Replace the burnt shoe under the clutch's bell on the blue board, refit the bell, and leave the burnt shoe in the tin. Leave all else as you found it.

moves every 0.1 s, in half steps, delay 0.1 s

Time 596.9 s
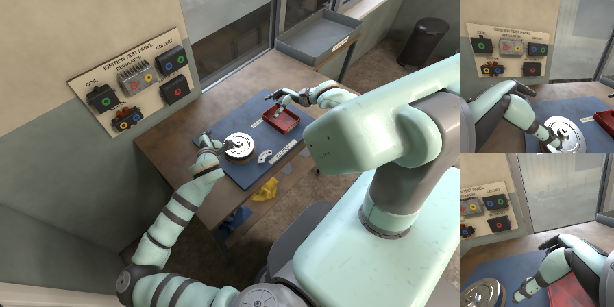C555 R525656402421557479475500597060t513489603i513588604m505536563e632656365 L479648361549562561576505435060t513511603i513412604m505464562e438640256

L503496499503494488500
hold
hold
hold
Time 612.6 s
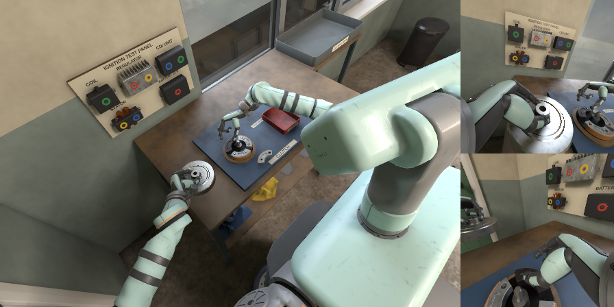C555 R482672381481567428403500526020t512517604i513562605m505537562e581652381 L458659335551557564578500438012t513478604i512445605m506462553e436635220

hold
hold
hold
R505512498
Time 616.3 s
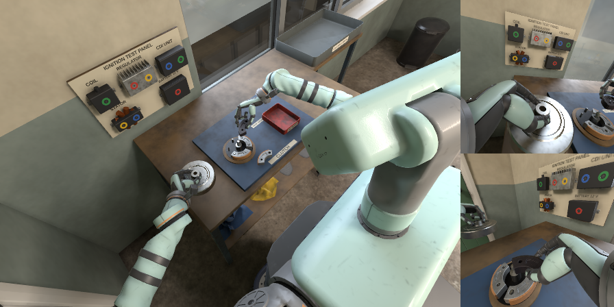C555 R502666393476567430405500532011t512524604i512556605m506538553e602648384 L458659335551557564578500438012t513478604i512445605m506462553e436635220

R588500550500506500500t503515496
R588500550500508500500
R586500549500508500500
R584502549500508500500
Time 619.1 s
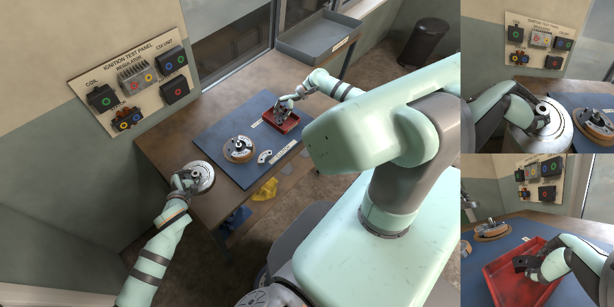C555 R537683413469568433409500542011t513523604i512556605m506538553e618650378 L458659335551557564578500438012t513478604i512445605m506462553e436635220

R501496496t500508498i501492498
Rt499500500i500499500
Rt500499500i500501500
Rt500498500i500501500
Rt500498500i500502500
Rt500498500i500503500
Rt500494500i500506500m500499503
Ri500504500m500499506
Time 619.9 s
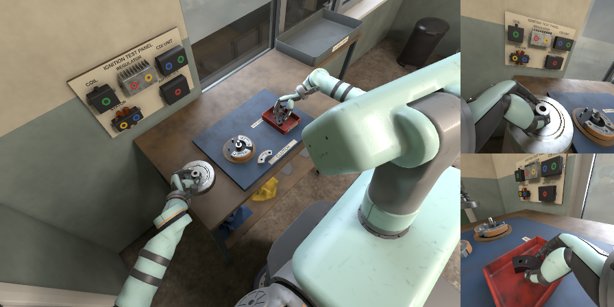C555 R537683413469568433409500542016t512520604i512560605m506538553e619650377 L458659335551557564578500438012t513478604i512445605m506462552e436635220

Ri500503500m500499506
Rm500500505
Rm500500504
hold
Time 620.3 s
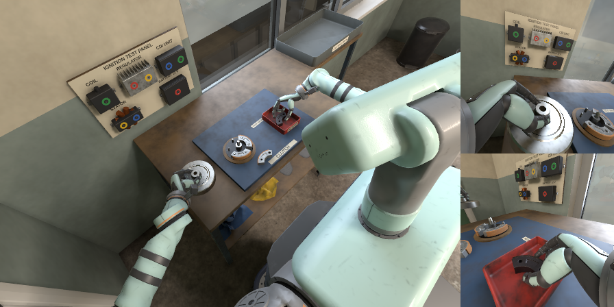C555 R537683413469568433409500542022t512515604i512564605m506536560e619650377 L458659335551557564578500438012t513478604i512445605m506462552e436635220

R501484498
R501464496
R497448486500502500500 Lt504472489
R490440466500506500500
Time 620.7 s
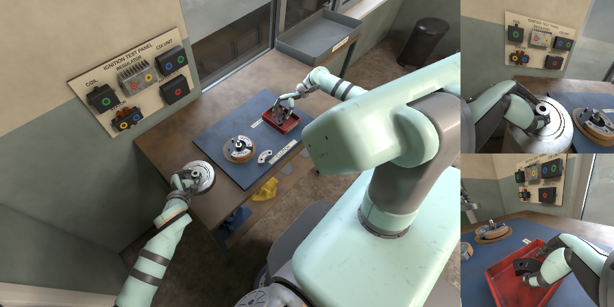C555 R537678413469568434410500543022t512515604i512564605m506536562e621648378 L458659335551557564578500438012t513478604i512445605m506462553e436635220

R480450442500510500500
R473474422499514502500e532508478
R468490412499516502500e528516472
R465496409499516502500
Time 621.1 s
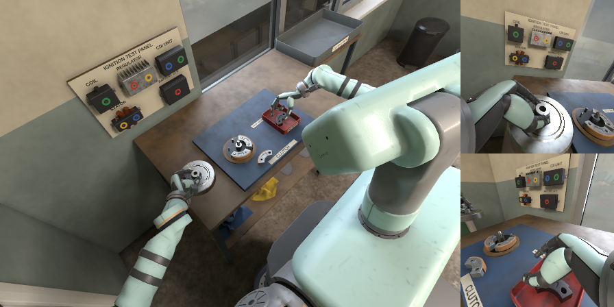C555 R531671400463568437414500550022t512515604i512564605m506536562e629647374 L458659335551557564578500438012t513478604i512445605m506462552e436635220

R466498407500516500500
R466498407498516499500
R468500414499514502500e501520487
R472506424499512502500e491534484
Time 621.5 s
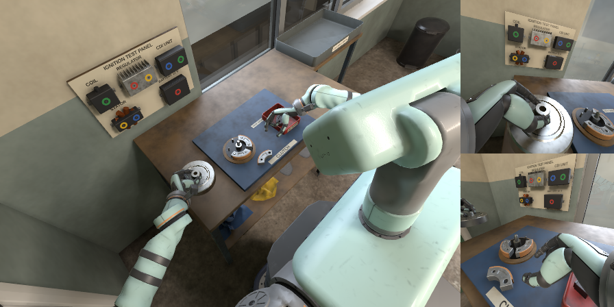C555 R523671380456568442421500561022t512515604i512564605m506536562e632649371 L458659335551557564578500438012t513478604i512445605m506462552e436635220

R481512445499510502500
R492522471500506500500
R498520488
R501510496
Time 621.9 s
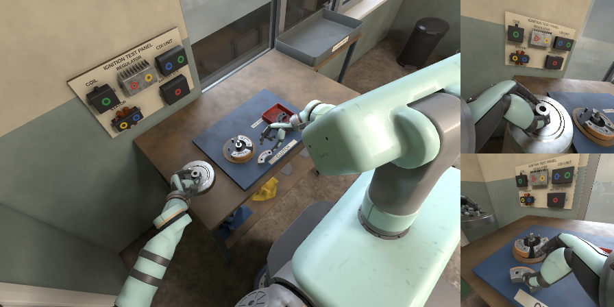C555 R519675370452568444424500566022t512515604i512564605m506536562e631655367 L458659335551557564578500438012t513478604i512445605m506462552e436635220

hold
hold
R500496500
hold
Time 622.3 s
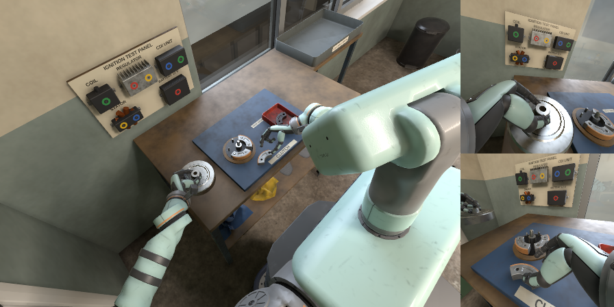C555 R519676370452568444424500565022t512515604i512564605m506536562e631655367 L458659335551557564578500438012t513478604i512445605m506462552e436635220

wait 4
R503496499
hold
R503498499
hold
hold
R493508491
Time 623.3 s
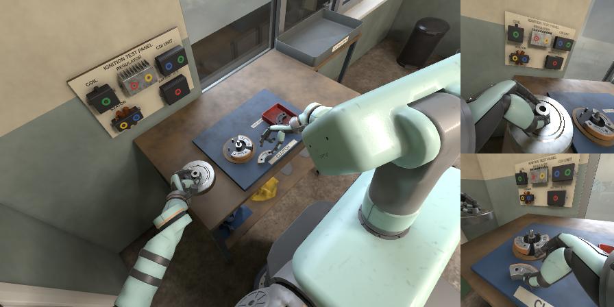C555 R519676370452568444424500565022t512515604i512564605m506536562e631655367 L458659335551557564578500438012t513478604i512445605m506462552e436635220

R488520482
R489524485
R494524489
R498520495
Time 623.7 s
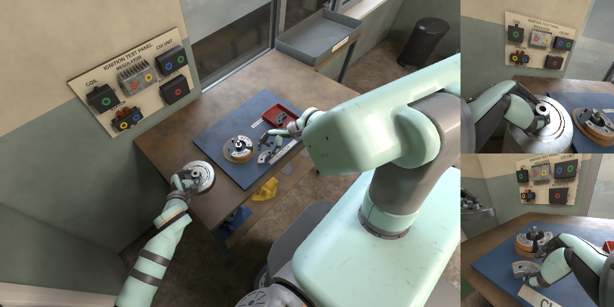C555 R517681368452568444424500565022t512515604i512564605m506536562e629660364 L458659335551557564578500438012t513478604i512445605m506462552e436635220

R501516498
R501508498
hold
hold
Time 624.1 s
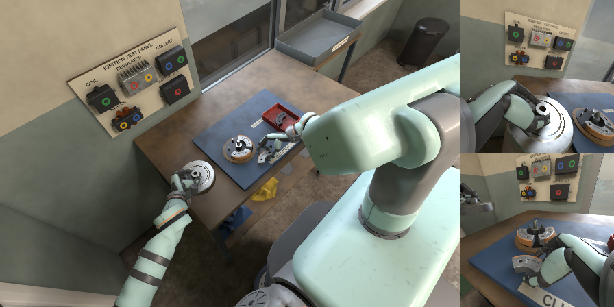C555 R517684367452568444424500565022t512515604i512564605m506536562e628661364 L458659335551557564578500438012t513478604i512445605m506462552e436635220

Rm499500501
hold
hold
Rt501504500i501496500
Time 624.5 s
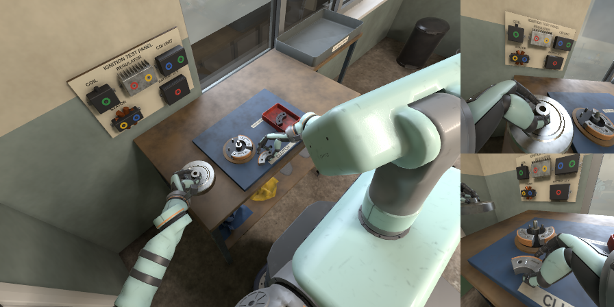C555 R517684367452568444424500565022t512515604i512564605m505536562e628661364 L458659335551557564578500438012t513478604i512445605m506462552e436635220

Rt501505500i501495500
Ri500495500
Rt500504500i500496500
Rt500504500i500496500
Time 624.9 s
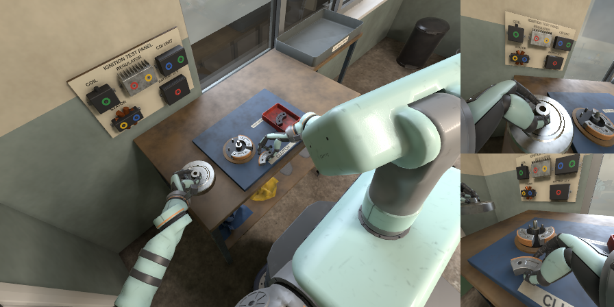C555 R517684367452568444424500565016t513519604i513560605m505536562e628661364 L458659335551557564578500438012t513478604i512445605m506462552e436635220

Rt500499500i500495500
hold
Ri500495500
Rt500505499i500497499
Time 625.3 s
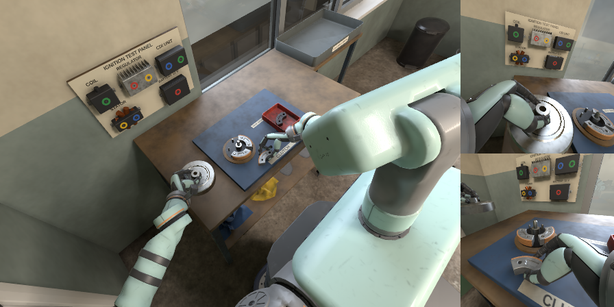C555 R517684367452568444424500565015t513519605i513556605m505536562e628661364 L458659335551557564578500438012t513478604i512445605m506462552e436635220

Rt501512497i501491497m501501498
Rt501518496i502486495m501500497
Rt501514497i502489497
R503490499t501510498i501492498m500500497
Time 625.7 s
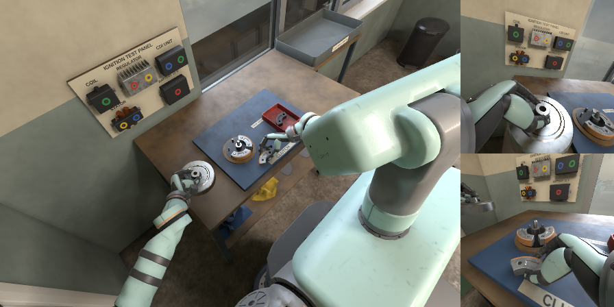C555 R517684367452568444424500565012t513521604i513554605m506537560e628661364 L458659335551557564578500438012t513478604i512445605m506462552e436635220

R503466499t500506499i500495499
R496442500499498502500t501506499m500500497
R480428507499492502500i501493498
R459430516500484500500t502509498i502491497m500500497e445470556
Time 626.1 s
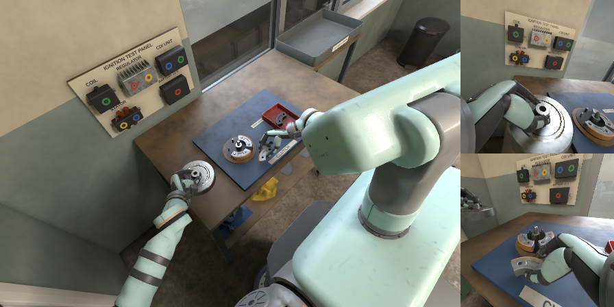C555 R516676368452567443423500564012t512521604i513555605m506537557e626656369 L458659335551557564578500438012t513478604i512445605m506462552e436635220

R431452528500474500500t502510498i502490497e412480560
R410472537500466500500t502512497i502489496m500500498e383486555
R404480541500464500500t502514496i502488496m500501498e369488543
R407488538502464501500t502516496i502486496
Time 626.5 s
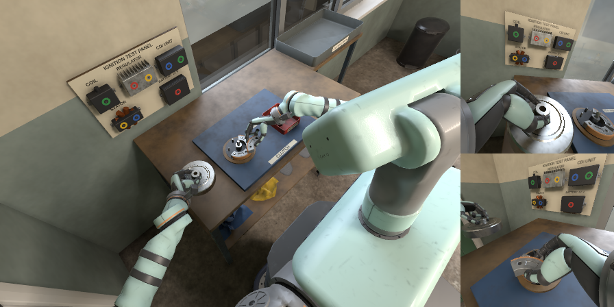C555 R500667375466567434411501547012t512521604i513554605m506537554e603652381 L458659335551557564578500438012t513478604i512445605m506462552e436635220

R418506532502468501500
R437522522502476501500i501486495
R468534511502488501500
R490532503
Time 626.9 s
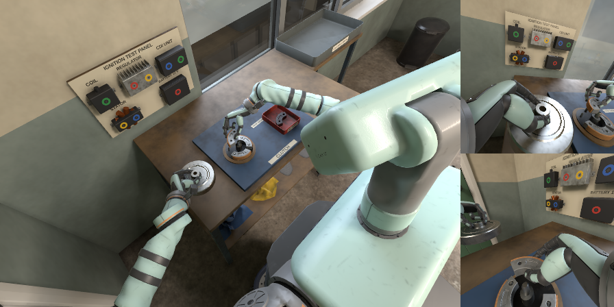C555 R484670381481567429403500526012t512522604i513554605m506538553e583651381 L458659335551557564578500438012t513478604i512445605m506462552e436635220

R502518501
hold
hold
hold
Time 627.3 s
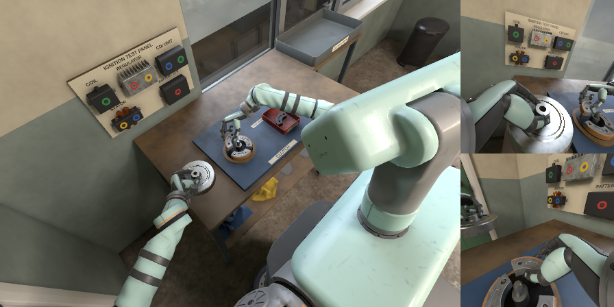C555 R483674381481568429403500526012t512521604i513554605m506538553e583652381 L458659335551557564578500438012t513478604i512445605m506462552e436635220

hold
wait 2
R503498497497506501500
R501500496496512500500
R501500498496512499500
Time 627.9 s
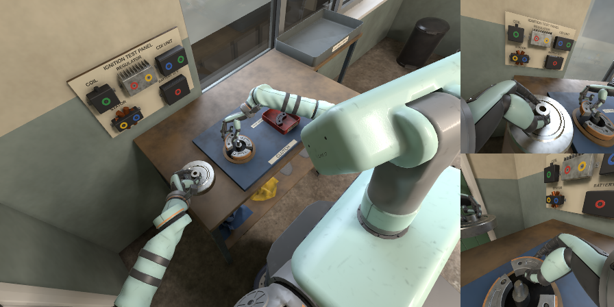C555 R483675381478567429405500530012t512521604i513554605m506538553e584653380 L458659335551557564578500438012t513478604i512445605m506462552e436635220

R501500498496510499500
R501502498498506499500
R503502499
R503504499
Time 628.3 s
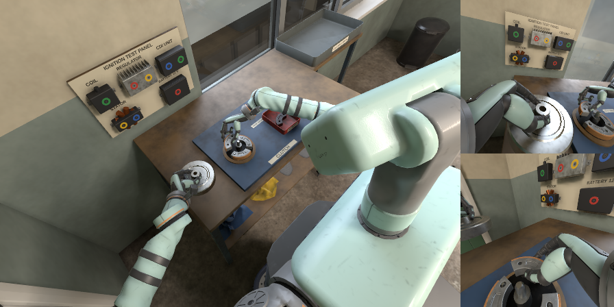C555 R483676381475566429406502535012t512521604i513554605m506538553e585654380 L458659335551557564578500438012t513478604i512445605m506462552e436635220

R503506497
R503508497
R503510499
R503510499
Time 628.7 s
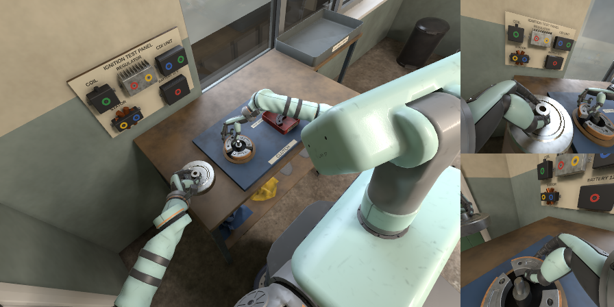C555 R483679381475566429406502535012t512521604i513554605m506538553e585655379 L458659335551557564578500438012t513478604i512445605m506462552e436635220

R503508499
R503506499
R503502499
R501498498
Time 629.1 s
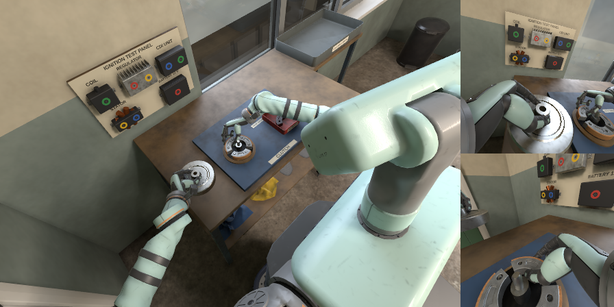C555 R483681381475566429406502535012t512521604i513554605m506538553e585656378 L458659335551557564578500438012t513478604i512445605m506462552e436635220

hold
hold
R503496499
R503498499t502512497i502489497
Rt501504499i501496499
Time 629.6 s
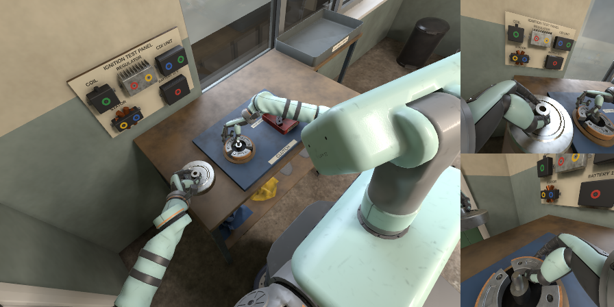C555 R483681381475566429406502535012t513521604i513554605m506538553e585656378 L458659335551557564578500438012t513478604i512445605m506462552e436635220

Rt500499500i500501500
Ri500501500
Rt500498500i500502500
Rt500498500i500502500
Rt500497500i500503500
Rt500496500
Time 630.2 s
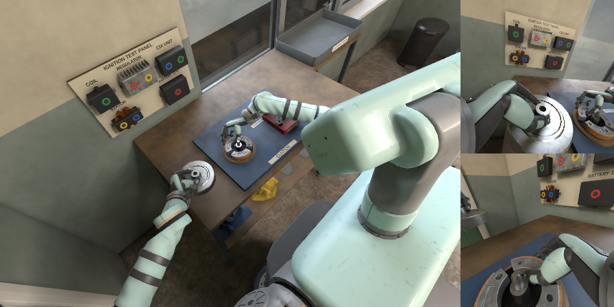C555 R483681381475566429406502535015t513519604i513557605m506538553e584656378 L458659335551557564578500438012t513478604i512445605m506462552e436635220

hold
Rt500496500
R503494497t500496500
R503484497t500495500
R503470499t500495500
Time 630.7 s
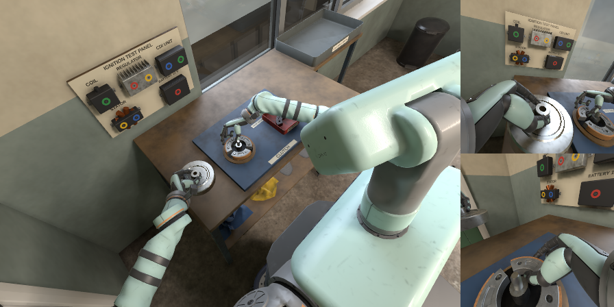C555 R483681381475566429406502535018t512518604i513559605m506538553e584656378 L458659335551557564578500438012t513478604i512445605m506462552e436635220

R503458497
R504452500500502500500
R515442506500508500500t501501500i500501500m500499503
R533438515499514502500t501503500m500499506
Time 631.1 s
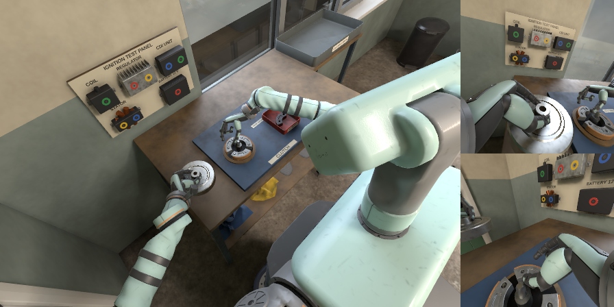C555 R483672381474566429407502536022t512514604i513559605m506538553e587652382 L458659335551557564578500438012t513478604i512445605m506462552e436635220

R555454524499524504500i500502500m500499507
R571470533497532503500t500503500
R578480536496534505500m500500504
R578482536496536505500
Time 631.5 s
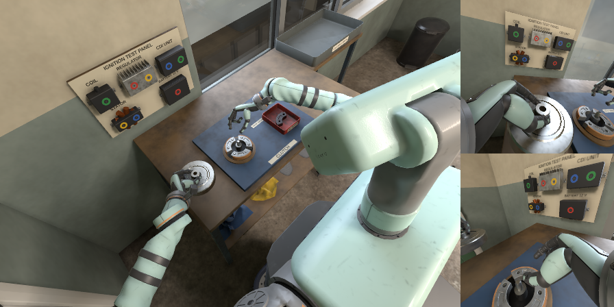C555 R495664388459564435416501554019t513517604i513561605m506536560e606648383 L458659335551557564578500438012t513478604i512445605m506462552e436635220

R577484535497536503500e585490482
R577484535497534503500 L502496501
R577482535497534503500 L514494514
R575482534499534504500 L528494528
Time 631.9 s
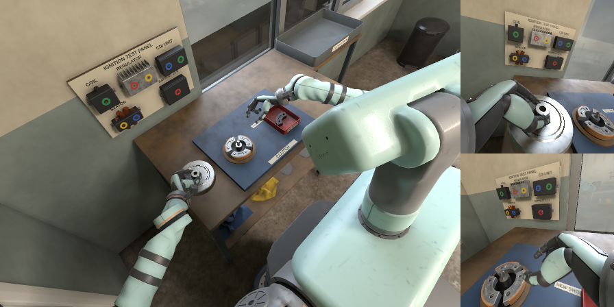C555 R512660397441562448434500575019t513518604i513561605m506536562e625644378 L458659335551557564578500438012t513478604i512445605m506462552e436636222

R569484532499532504500 L536494540e499524556
R561486526497530503500 L539494543
R546488520497522501500 L533494537
R532490513500514500500 L523494524
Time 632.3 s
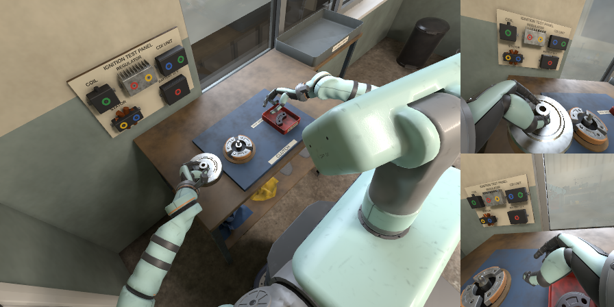C555 R524658403430559461452500588019t513518604i513561605m506536562e635641373 L465659343551557564578500438012t513478604i512445605m506462552e436641231

R516492504500508500500 L513494510
L504494500
hold
hold
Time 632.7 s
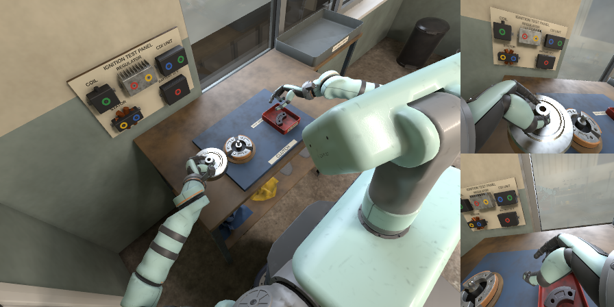C555 R528657405427559466458501591019t513518604i513561605m506536562e639640371 L468659347551557564578500438012t513478604i512445605m506462552e437643236

hold
Rt500496500i500504500 L517496517
Rt500491500i500509500 L534496539
Rt500486500i500514500 L551496557
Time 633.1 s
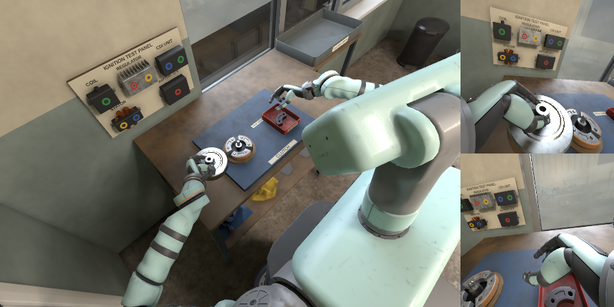C555 R528657405427559466458501591021t512516604i513563605m506536562e639640372 L470659350551557564578500438012t513478604i512445605m506462552e439646241

L563496570e530524594
L568496579e537518601
L568498577e545516598
L560508565
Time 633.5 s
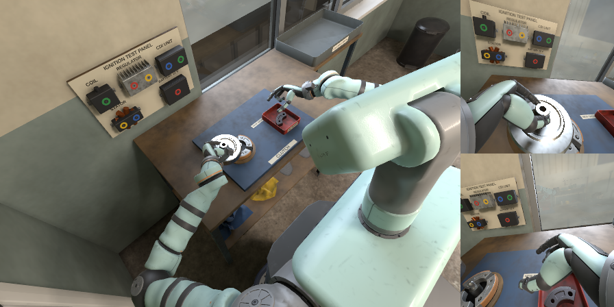C555 R528657406427559466458501591039t512504604i513575605m506536562e639640371 L484659367551557564578500438012t513478604i512445605m506462552e447651262

L545520550
L524530527500500500500
L509536506
R500496496 L500528496
